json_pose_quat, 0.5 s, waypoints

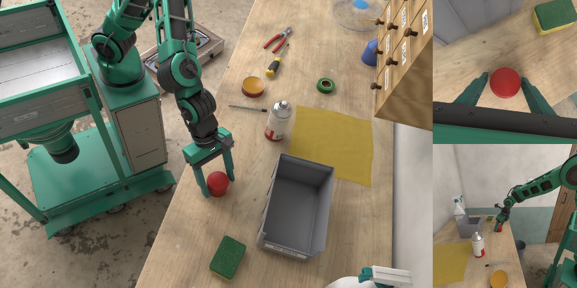R 340 -709 23, 5 -37 -93, -99 -15 0, 80. Camera 113 -1061 880, 28 47 -84, 88 -46 4
{"arm": {"position": [0.340, -0.709, 0.023], "rotation": [0.125, 0.744, -0.641, 0.143], "gripper": 0.080}}

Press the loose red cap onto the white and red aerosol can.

{"arm": {"rotation": [0.126, 0.744, -0.641, 0.143], "gripper": 0.062}}
